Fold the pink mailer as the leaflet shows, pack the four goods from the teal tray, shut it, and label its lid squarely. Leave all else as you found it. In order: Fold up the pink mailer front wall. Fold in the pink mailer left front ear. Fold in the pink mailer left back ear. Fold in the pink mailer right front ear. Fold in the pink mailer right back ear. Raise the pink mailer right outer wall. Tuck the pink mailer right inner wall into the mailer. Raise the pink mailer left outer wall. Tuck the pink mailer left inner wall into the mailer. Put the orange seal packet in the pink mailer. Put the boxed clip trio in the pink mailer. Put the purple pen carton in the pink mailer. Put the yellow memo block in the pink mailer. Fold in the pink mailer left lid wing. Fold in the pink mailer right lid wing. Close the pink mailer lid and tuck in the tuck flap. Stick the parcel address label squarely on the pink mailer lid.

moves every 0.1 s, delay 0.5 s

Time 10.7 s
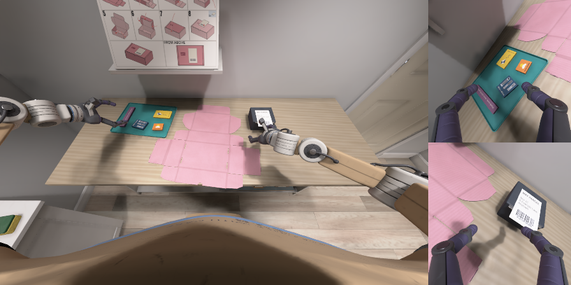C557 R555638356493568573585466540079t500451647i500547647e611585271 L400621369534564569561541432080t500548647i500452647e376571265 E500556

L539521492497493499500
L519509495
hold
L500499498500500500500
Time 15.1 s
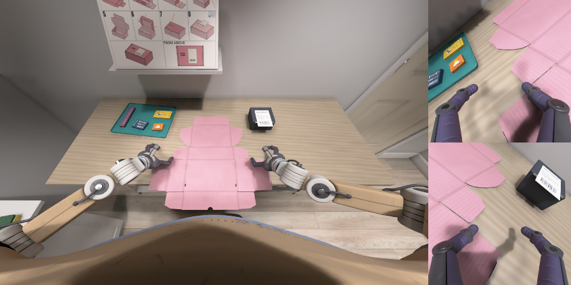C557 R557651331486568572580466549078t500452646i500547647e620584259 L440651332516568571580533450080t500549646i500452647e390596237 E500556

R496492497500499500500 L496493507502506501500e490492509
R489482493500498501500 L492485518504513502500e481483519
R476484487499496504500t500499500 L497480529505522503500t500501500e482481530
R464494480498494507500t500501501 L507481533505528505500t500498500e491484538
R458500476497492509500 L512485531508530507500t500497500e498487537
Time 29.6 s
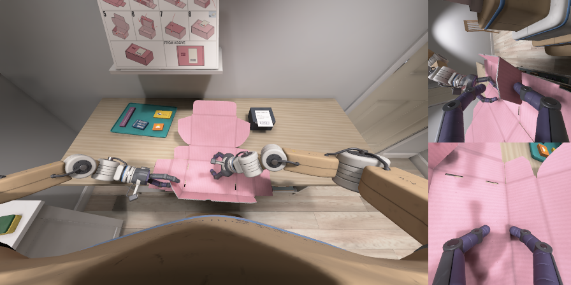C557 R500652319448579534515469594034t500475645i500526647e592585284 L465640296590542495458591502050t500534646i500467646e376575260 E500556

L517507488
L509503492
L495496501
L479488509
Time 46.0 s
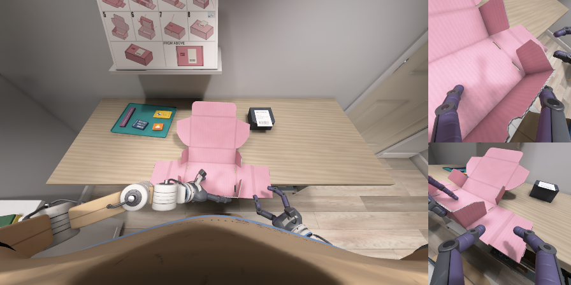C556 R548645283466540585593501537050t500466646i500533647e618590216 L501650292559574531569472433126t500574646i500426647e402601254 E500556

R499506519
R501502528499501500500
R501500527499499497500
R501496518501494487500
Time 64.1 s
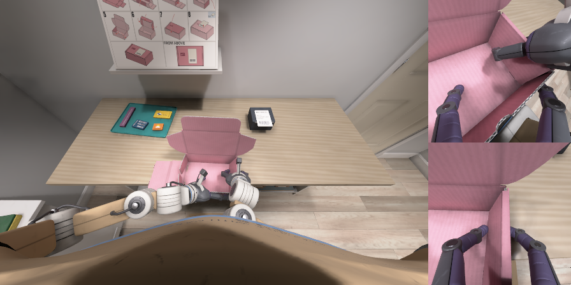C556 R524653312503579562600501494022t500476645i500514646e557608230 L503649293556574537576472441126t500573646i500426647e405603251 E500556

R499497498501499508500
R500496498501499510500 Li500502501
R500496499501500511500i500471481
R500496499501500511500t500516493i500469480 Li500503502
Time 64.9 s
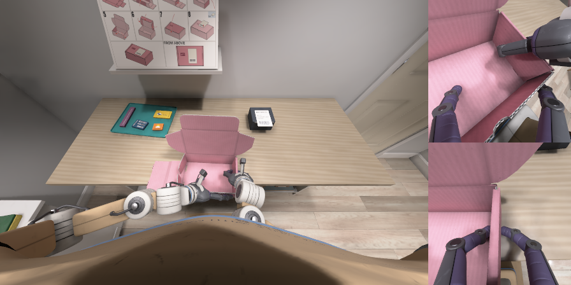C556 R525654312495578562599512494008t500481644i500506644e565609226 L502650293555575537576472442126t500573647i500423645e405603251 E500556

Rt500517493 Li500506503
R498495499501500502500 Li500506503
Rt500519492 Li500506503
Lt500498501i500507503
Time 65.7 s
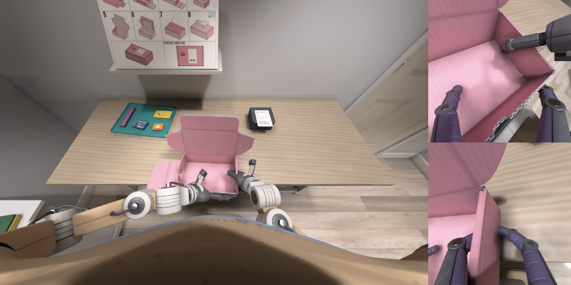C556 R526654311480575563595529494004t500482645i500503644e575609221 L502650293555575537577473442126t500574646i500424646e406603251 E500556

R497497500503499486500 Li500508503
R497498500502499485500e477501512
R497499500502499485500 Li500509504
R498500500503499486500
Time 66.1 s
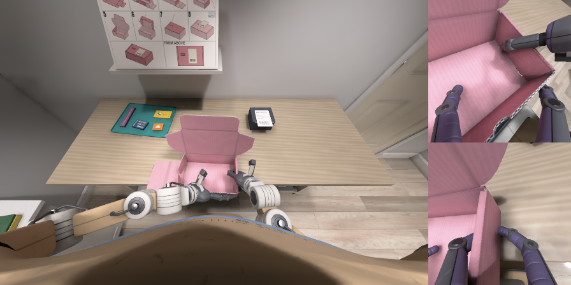C556 R526654311483576563596526495004t500483645i500503644e574609222 L502650293555575537577473442126t500574646i500424646e406603251 E500556

R498500500502500491500 Li500510504
R499500500500500496500 Lt500497502i500510504
hold
Li500511504
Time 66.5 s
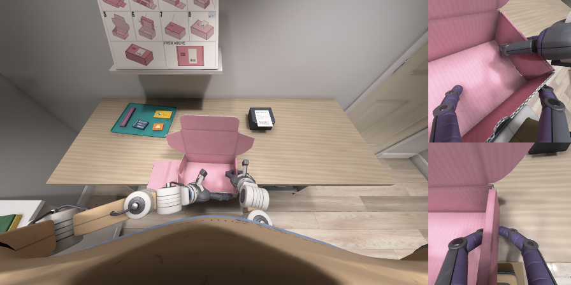C556 R526654312500575566600503497003t500483644i500503644e565609226 L502650293555575537577473442126t500574646i500424646e406603251 E500556

R500499500501500500500t500513495i500477486
R499496502505500500500t500504498i500492496 Lt500497501
R499493505509501500500t500499500i500501500 Li500511504
R498490507511501501500t500497500i500503500 Lt500498500
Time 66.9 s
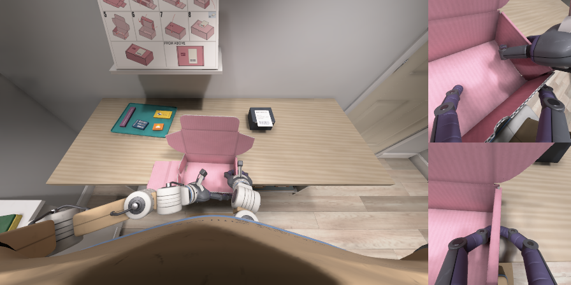C556 R526654312504574567600498497003t500484644i500503645e561609227 L502650293555575537577473442126t500574647i500425646e406603251 E500556

R498489507512501502500t500495500i500504499 Li500512504
R499490506512501501500t500486501i500520500 Lt500499500
R499491505510501501500t500490501i500523500
R498495504507500500500t500496501i500519501 Lt500499500i500512504
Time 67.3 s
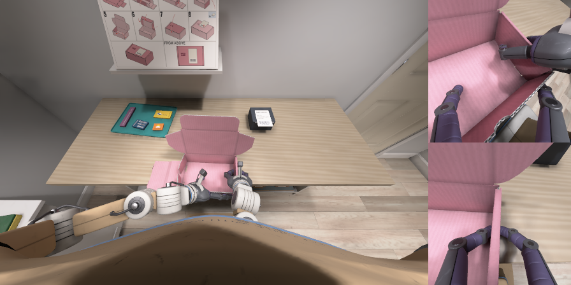C556 R526652313505568573600498495007t500482644i500505646e562609226 L502650293555575537577473442126t500573647i500425646e406603251 E500556

R498499503504500499500t500502501i500507501
R499503502502500499500i500500501 Lt500499500
R500506500 Li500512504
R501507499i500498500 Lt500499500
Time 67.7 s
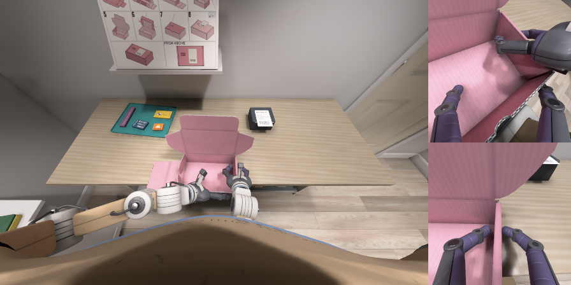C556 R525648316504558582600501494032t500471645i500520646e564609225 L502650294555575537577473442126t500574646i500425646e406603251 E500556

R501507499e503501503 Lt500499501
R501509499 Li500513505
R502510500 Lt500498501
R502509500
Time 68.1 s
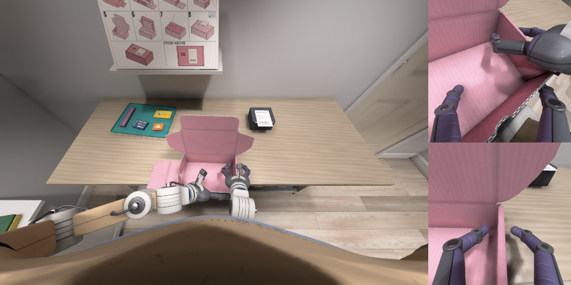C556 R525649317505554584600500494037t500473646i500527647e563609226 L502650294555575538577473442126t500574646i500426646e406603251 E500556

hold
hold
Li500513504
hold
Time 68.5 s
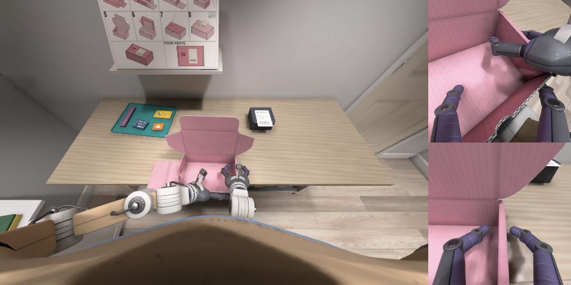C556 R524651317504557582600500494036t500473646i500526647e563609227 L502650294555575538577473442126t500574646i500426647e406603252 E500556

hold
R504497502506497499500 Lt500499500i500516501
R504488502506494499500 Lt500501500i500513500
R504478500505491499500
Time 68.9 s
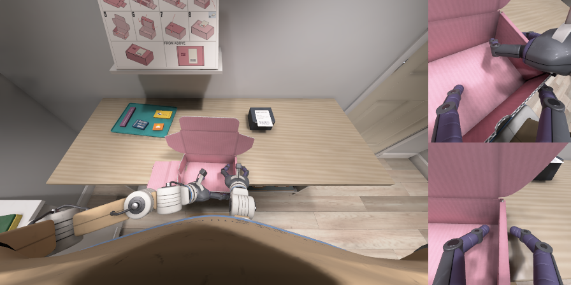C556 R524651317504559581600501495036t500473646i500526647e563609227 L502650294555575538577473442126t500574646i500426647e406603252 E500556

R503471495503488499500 L501505495497501497500t500499500i500517502
R503468491502483499500e539498500 L498499491501506499500i500520503
R502468490503479500500 L495490489505512502500i500520503
R502467490503476499500 L492482491507515503500i500515501
R499469492503474498500 L489479491508516503500i500513500
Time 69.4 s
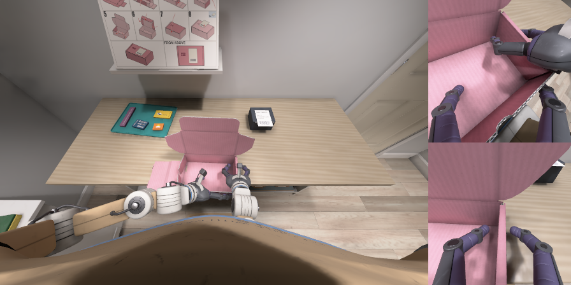C556 R524648317499557582600500501036t500473646i500526647e569609226 L502650294555575537577472442126t500575646i500426644e406602251 E500556

R487478496503471494500 L488471491508514501500i500513500e479484515
R476489499502469489500 L488464492506512499500i500513500e479481518
R471495501501469486500 L486462493505510498500i500512500e479478519
R470496501501469486500e521471572 L484464494504509497500t500485503i500513499e478476516
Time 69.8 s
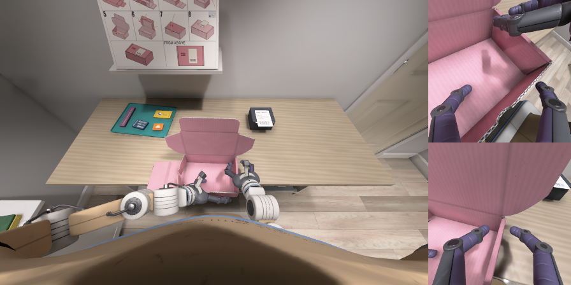C556 R525635313478555581596499527036t500473646i500526647e588608227 L500647291557574535570479432112t500574646i500445646e401600253 E500556

R472499501501469486500e507469574 L472478497503503496500t500486500i500505500
R475505501500470485500e490472567 L458493502503496494500t500484499
R476517499498478486500e476485548 L450500505503492493500t500488498
R478529498497488487500 L448501506504491493500t500487499
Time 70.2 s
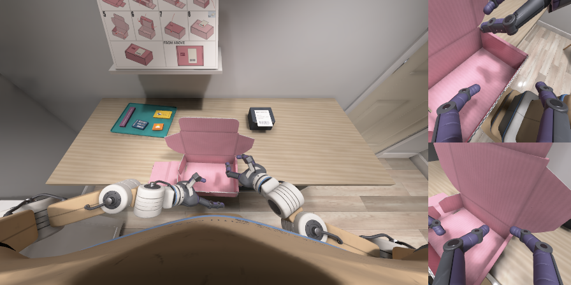C556 R515627312450558565571484569036t500473646i500526647e605600246 L494632287563571531554488416095t500574646i500462646e392592259 E500556

R480538498497494488500 L448502507504490493500t500486500
R484541499497497490500 L449503508504490493500t500487500
R489536499498498493500 L451506506503489493500t500489500
R495527499499499496500e487504501 L455510501503486492500t500495500i500508499
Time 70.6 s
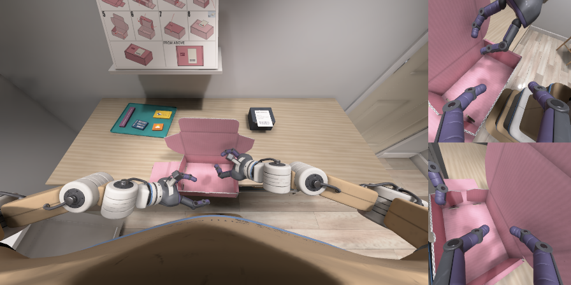C557 R504630311442568544535472589036t500473646i500526647e602591271 L479627287567565535555488417071t500555646i500468646e376581247 E500556

R499520499500500498500e494502500 L467516493502479491500t500487498i500521495
R500516499e497502499 L479522486500471490500t500498500i500501500
R501509498 L488526481499468489500t500498500i500492501
L492530478498466488500
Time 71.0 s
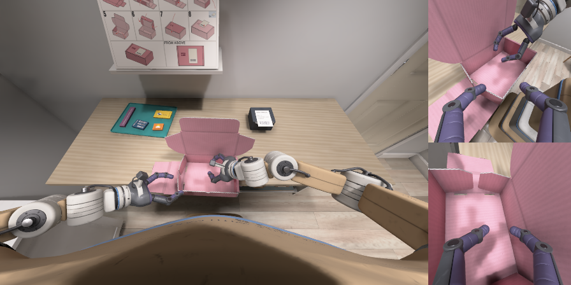C557 R497647311450578538525471592036t500473646i500526647e590594274 L457629290568556547565485425055t500539646i500468646e364564235 E500556

Rt500495501 L495530478498466489500i500493501
Rt500494502 L497529479498467490500
Rt500493502 L500518486499479493500
Rt500493503 L502507494499491497500
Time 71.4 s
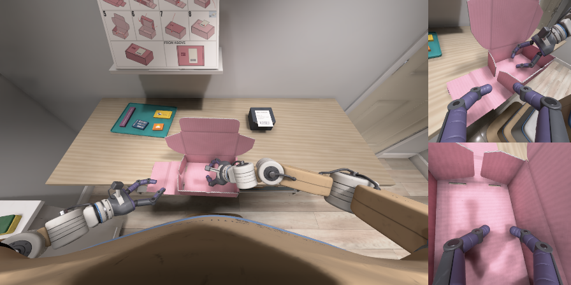C556 R496653311451579537524471593033t500477645i500526647e589595274 L446636287557548567582476448038t500532645i500477645e367570223 E500556

Rt500492503
Rt500491503
hold
Rt500490503
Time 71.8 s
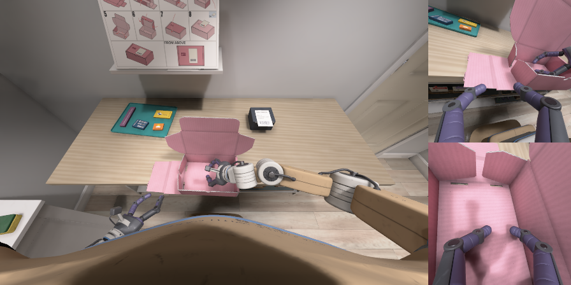C556 R496653312450578537524471593032t500477645i500526647e589595275 L442648280527542587591460490049t500533646i500467646e383584207 E500556

hold
Rt500489503 L502499501
Rt500489503
Rt500488503
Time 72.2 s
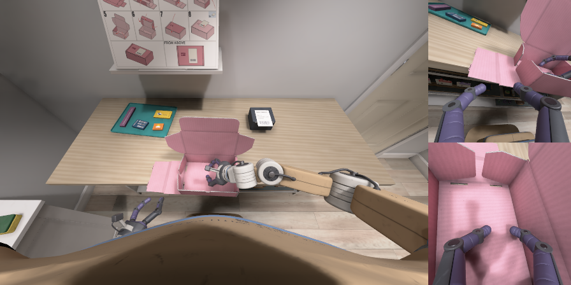C556 R496653312450579537524472593033t500477645i500526647e589595274 L443649279526542587591460493049t500533646i500467646e384585206 E500556

hold
Rt500487503
L501507500500498499500
Rt500487503 L501523501499493498500e519516499
Rt500486503 L502528507499492498500
L502517517
L502505524
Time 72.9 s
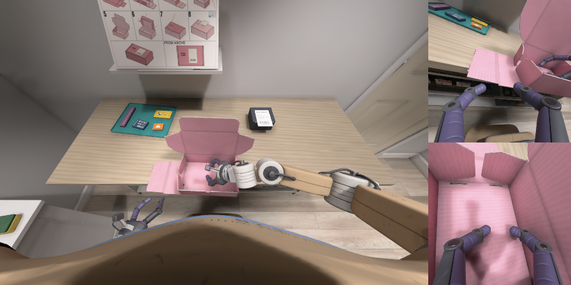C556 R496652312450579537524472593034t500476646i500526647e589595274 L443649279526542587591460493049t500533646i500467646e384585206 E500556

Rt500486502 L501500527
L501498523501502505500
Rt500486502 L500495513504508517500
Rt500486503 L499492506506513526500
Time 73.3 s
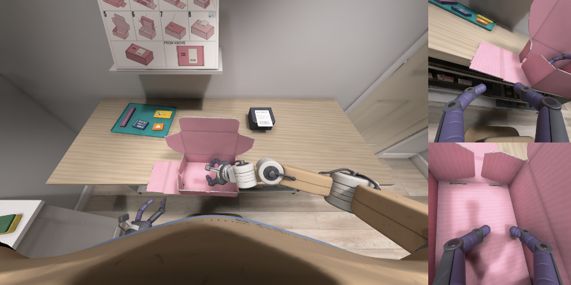C556 R496652312450578537525471593034t500475646i500526647e589595275 L443658282520542589590457500049t500533646i500467646e392592207 E500556

L499490503506514529500
L500490503506514529500
L501491503507514529500e494499509
L502491503507515531500
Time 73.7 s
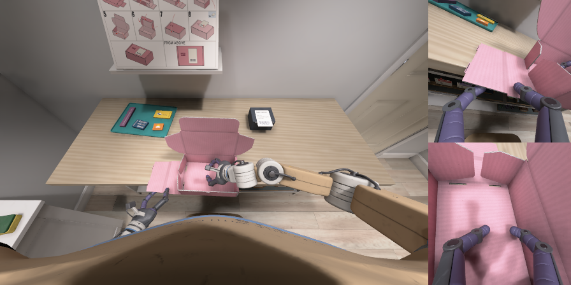C556 R496652312450578537525472593035t500474645i500526647e589595274 L443658292519542589593463498049t500533646i500467646e392594211 E500556

L503492503507515531500t500499501
Rt500487503 L504492502507515531500
L505492502507514531500
L506493502507514530500i500499500
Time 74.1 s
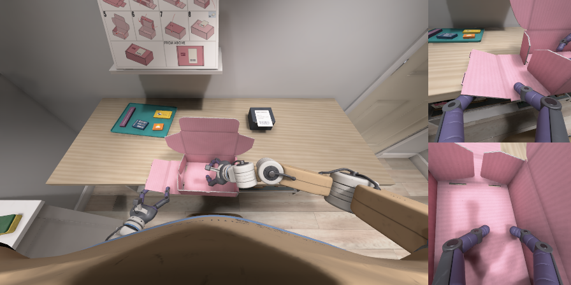C556 R496652312450578537525471593035t500474645i500526647e589595274 L443654294519542589596511474050t500534646i500467646e389593215 E500556

L508494502507514530500
Rt500487503 L507495501505512525500
L504497500503506514500t500502500
L500500500500499497500t500503500i500500501
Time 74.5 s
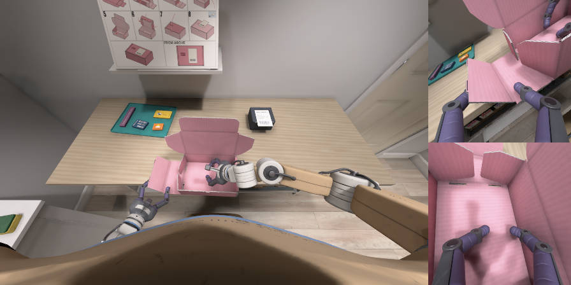C556 R496652312450578537525471593035t500474646i500526647e589595274 L445650295519542588574553458049t500533646i500467646e388593217 E500556

Rt500488503 L496503498496491481500e498498501
L493505497493486470500
L493506497493484466500t500503500
L494507495492483466500
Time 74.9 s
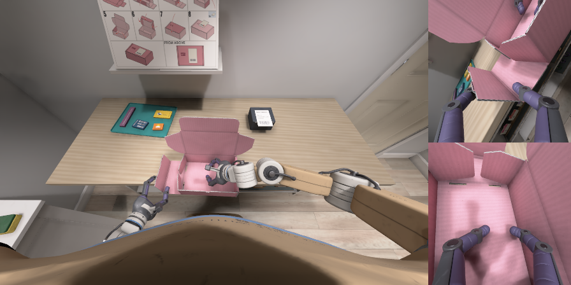C556 R496652312450578537525471593035t500474646i500526647e589595274 L447648296519543588546576453048t500532646i500467646e389594217 E500556

L496507495492483466500i500503499
L497507485494486471500
L498505465497494481500t500499500
L498503460499499490500i500500499
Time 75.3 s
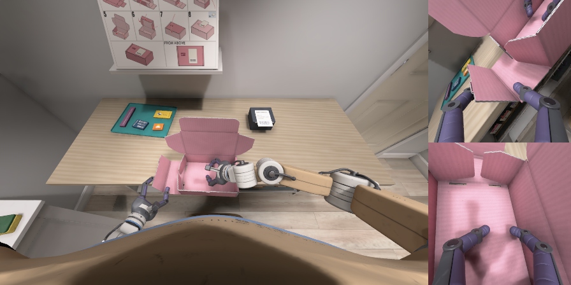C556 R496653312450579537524472593035t500474646i500526647e589595274 L445650295520543588573554458052t500533646i500465647e388593217 E500556

L499501476i500499500
Li500499500
hold
hold
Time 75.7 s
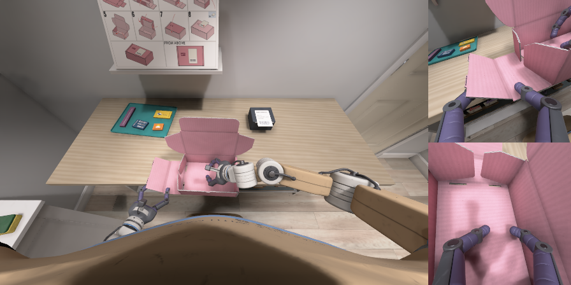C556 R496652312450578537524472593035t500474646i500526647e589595274 L443654287521542588596509473051t500535646i500468647e388591211 E500556

L501499500
Rt500488502
L502504500503504506500e502504505
L503509500506508514500e505507507
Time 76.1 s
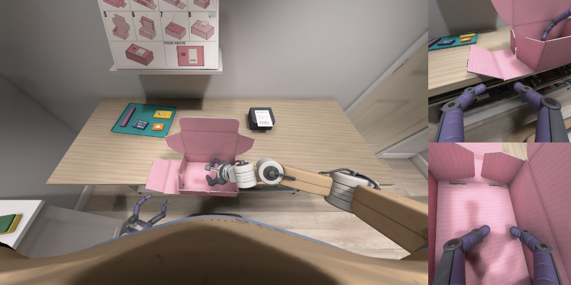C556 R496653312450578537524471593035t500475646i500526647e589595275 L442654281523541588596506473050t500534646i500467646e388590208 E500556

L503512500507510518500
L504511501507510517500
L504507511505508511500
L503502524502505505500
L503499531500503502500
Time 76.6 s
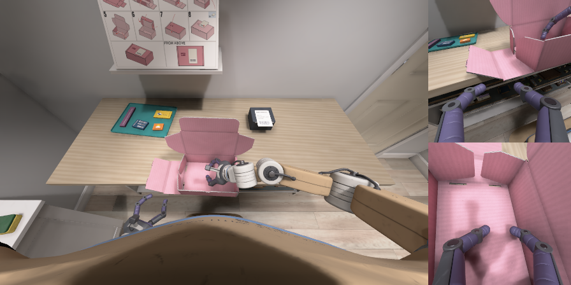C556 R496653312450578537525471593035t500475645i500526647e589595274 L443656281523540589594513469050t500534646i500467646e389591210 E500556

L503498532500503501500
L501493523499508498500
L500486516498514495500
Rt500488503 L500482517497518494500i500492504
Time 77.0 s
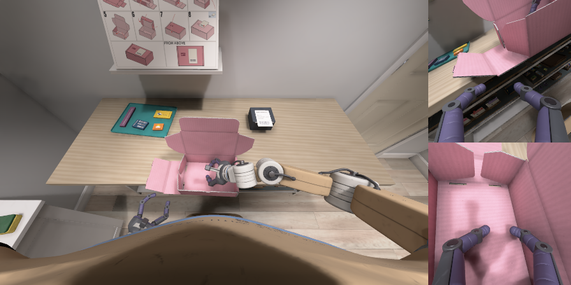C556 R496653312451578537525471593035t500475645i500526647e589595275 L445660287527537589584535459050t500534646i500467646e390594214 E500556

L500482512496518494500i500495502
L503481508493515493500i500499500
L508480507490512492500t500498500
L512480506489509493500
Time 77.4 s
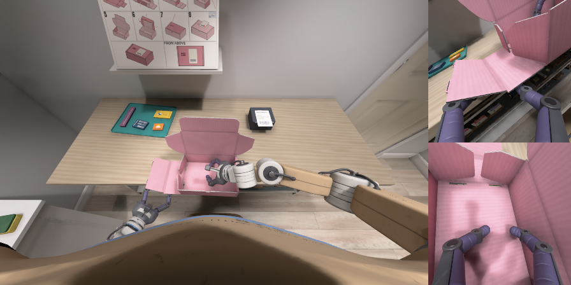C556 R496653312451578538525471592034t500475645i500526647e589595275 L445657296538537585580533450047t500534646i500471645e384591222 E500556

L514481504491506494500t500498500
L517483502494503495500
L520484502496502496500
Rt500488504 L519484502498500498500
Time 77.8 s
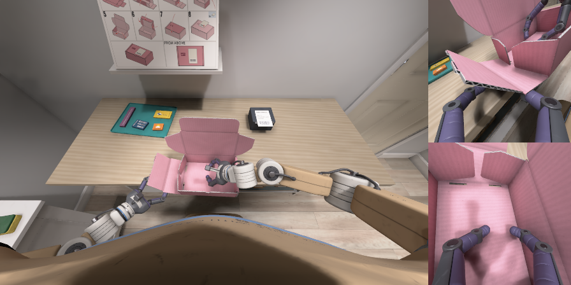C556 R496653312451579537524472593035t500475645i500526647e589595274 L446652299556540572571522433052t500535646i500467647e374581231 E500556

L516482502498498500500e500500506
L512480502497495501500t500502500
Rt500488503 L509480501496493501500t500503500
L512483501495491500500
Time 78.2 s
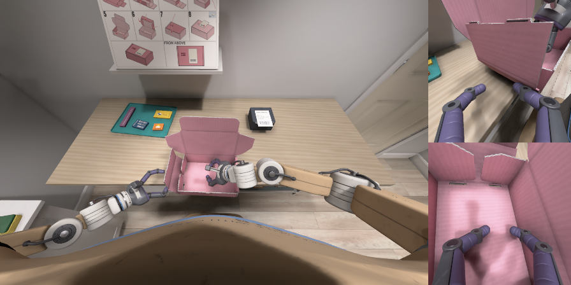C556 R496653312451579537524472593035t500475645i500526647e589595274 L452645301565542563567509426048t500532646i500467646e372578235 E500556

L516486502495489499500t500505501
L519493503495488499500
L520499504494487500500t500505501
L519504506494487502500t500505501
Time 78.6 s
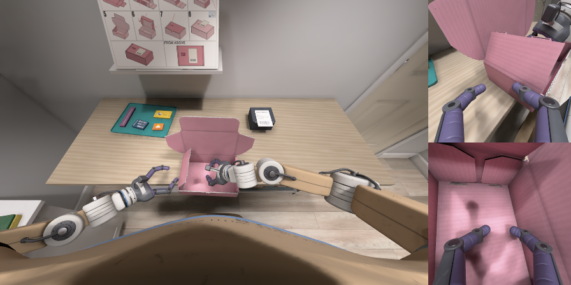C556 R496652312450579537524472593034t500475646i500526647e589595274 L458636303561546565571506430047t500531645i500467646e371578236 E500556

Rt500487502 L517509508494486504500
L513512510494486504500
L510514512493485504500
L506514513493485504500
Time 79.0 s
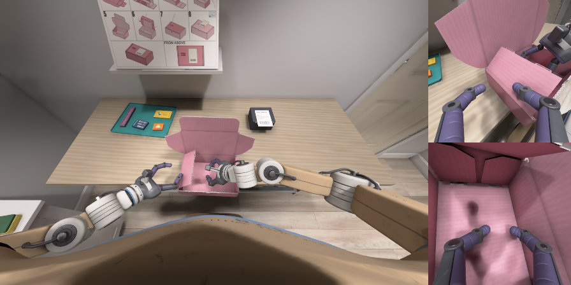C556 R496652312450579537524472593034t500475646i500526647e589595274 L464633304551550570580500441049t500532646i500467646e378587234 E500556

L505513512493485503500
Rt500488502 L503509507496490502500t500499499
Lt500498499
L499500500t500497499
